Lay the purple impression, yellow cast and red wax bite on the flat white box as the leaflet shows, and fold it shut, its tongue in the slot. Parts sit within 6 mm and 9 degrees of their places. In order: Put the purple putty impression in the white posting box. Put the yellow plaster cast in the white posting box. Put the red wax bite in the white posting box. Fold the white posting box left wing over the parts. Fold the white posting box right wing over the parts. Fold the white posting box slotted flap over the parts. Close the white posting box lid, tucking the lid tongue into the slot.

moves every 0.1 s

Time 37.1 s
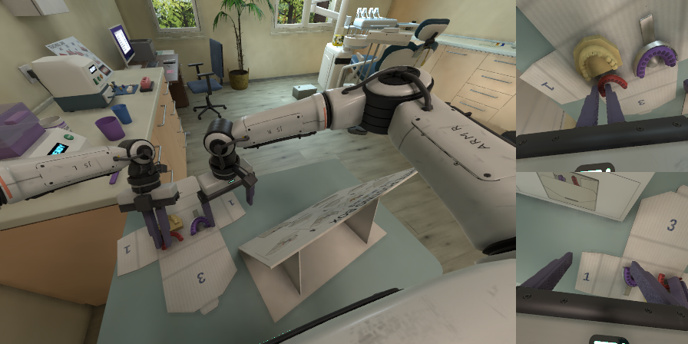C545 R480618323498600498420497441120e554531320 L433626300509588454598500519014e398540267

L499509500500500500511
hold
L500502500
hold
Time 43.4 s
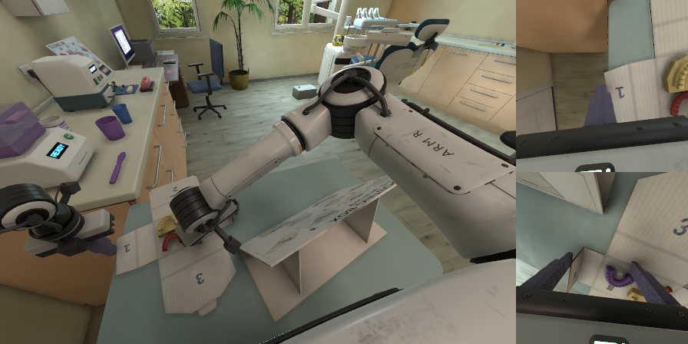C544 R469625317493592539423520439119e536530317 L396629298489599513589504545000e371533229

L509488505
L511488506502501498500
L512487506
L514487506
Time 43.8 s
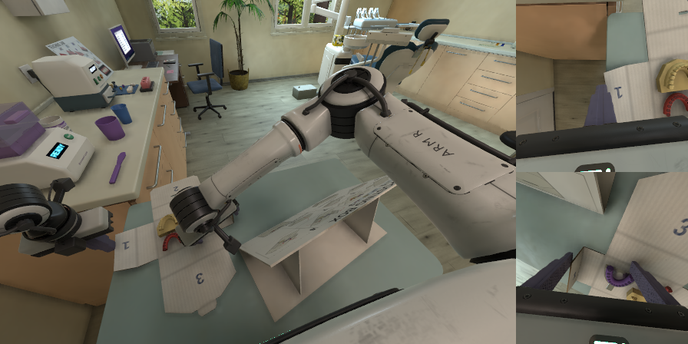C544 R469625317493592539423520439119e536530317 L397624299487598517589504546000e370531227

L516489506500501497500
L517492507498501496500
L515496506495501495500
L513498505492499493500
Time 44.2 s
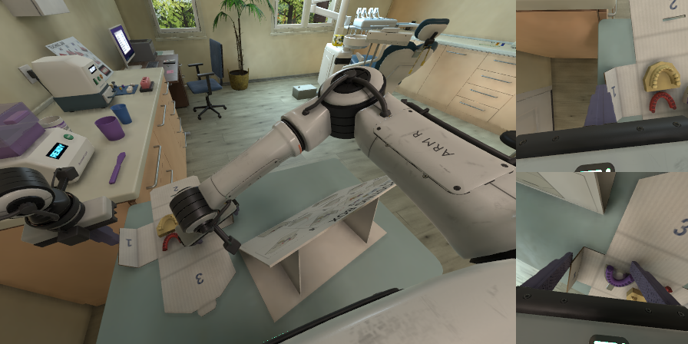C544 R469625317493592539423520439120e535530317 L402619302490598515589502546000e371529231

L512501505490498492500
L510507505491498493500
L508511504493498495500
L505509502496498497500
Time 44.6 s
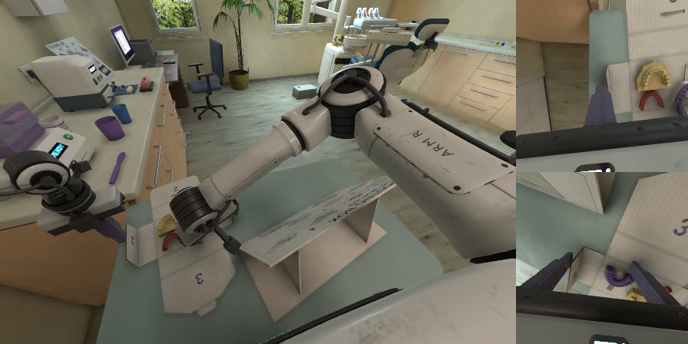C545 R469625317493592539423520439119e535530317 L406621303499600501587501549000e375530239

hold
L500501501
hold
R500506499500500499500
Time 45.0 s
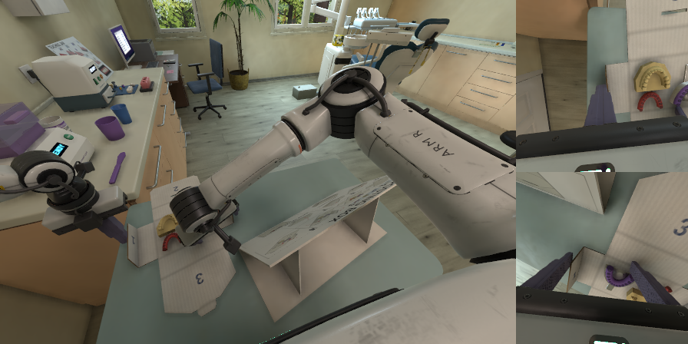C545 R469625317493592539423520439120e535530317 L406622303500600500587500550000e375531240

R499503495497500503500 L499501502500501499500
R499499492493499507500 L499501503500502498500
R498492492492499509500 L502498503500501499500
R498486494492499510500 L504494503500500501500
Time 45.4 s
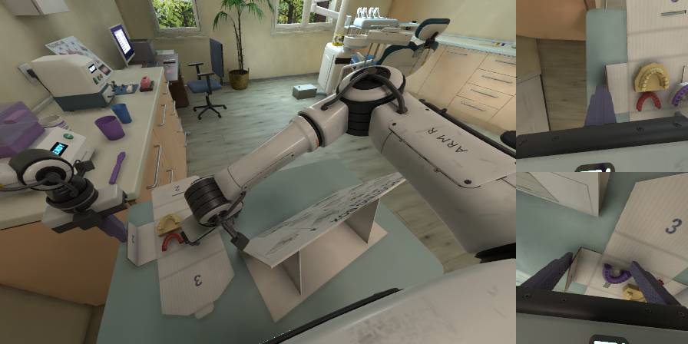C545 R468623313482594529422505437120e543530319 L407621304501600500588499548000e375531239

R494483496494500510500 L507490505501500498500
R490482497497502511500 L510488506503500494500
R486482495500504511500 L513487508505500491500
R484484493503504510500 L517488509507500489500
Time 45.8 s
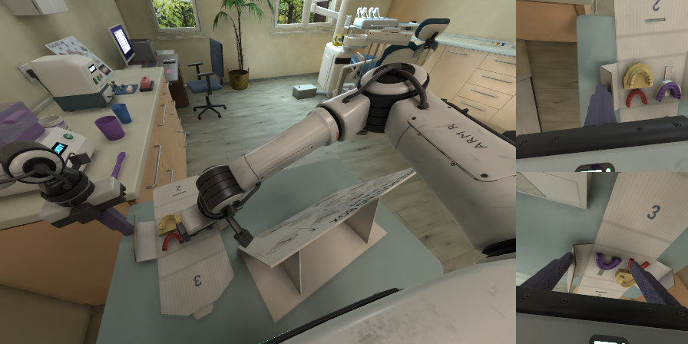C545 R464615312469591527420490440120e551529320 L412616307510599505587489548000e375530238

R482489493505504508500 L520492510507500487500e495503490
R481494493506505507500 L521497510507500487500e496505492
R480498491506504507500 L521501512507500487500e497510495
R481501490506503506500 L520505511506500488500e497512495
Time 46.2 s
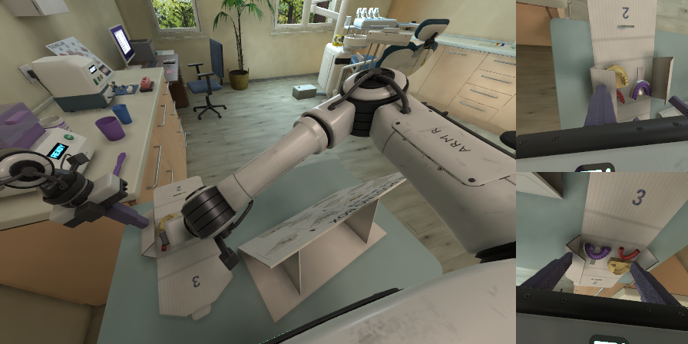C545 R456613308462584538418488444120e544531319 L421615312528595515583468545000e373533234

R484504491505502504500 L516504509505499490500e498509496
R488508493504501502500 L512503507504499493500
R492509495503502499500 L508502505502500496500
R495508498502503497500 L504503503
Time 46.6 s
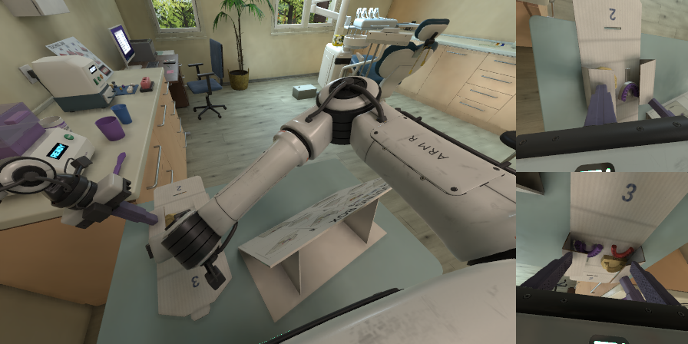C545 R451614306462581545416491446120e535533317 L425615314537591520579458544000e372536234

R497509499501504495500 L501504502
R499510501501505495500 L499504501
R500510501501505495500
R500510501500504496500 L498504500
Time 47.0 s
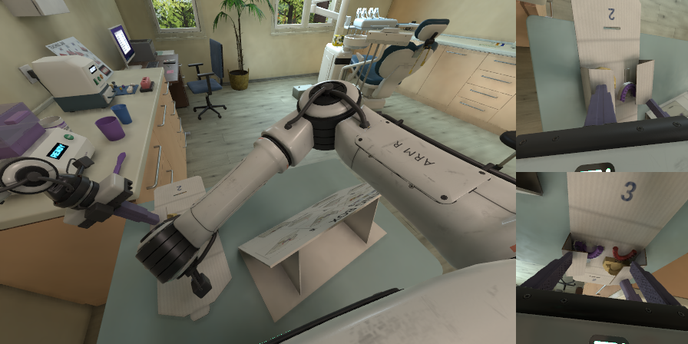C545 R450616307471581551413500450120e527534314 L426616315537591520579458544000e372536234

R500508500499503498500
R501506500
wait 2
L499502500
L499498500500500500500
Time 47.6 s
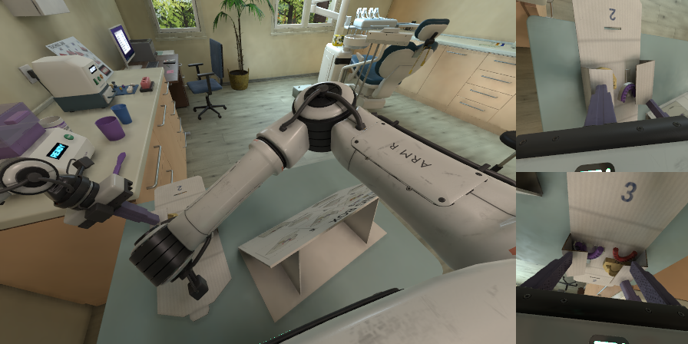C545 R450616307473581551413501451120e525534313 L426616315537591520579458544000e372536234

L498492501501501501500
L495489510504508504500
L490493523510520508500
L486500534514529511500
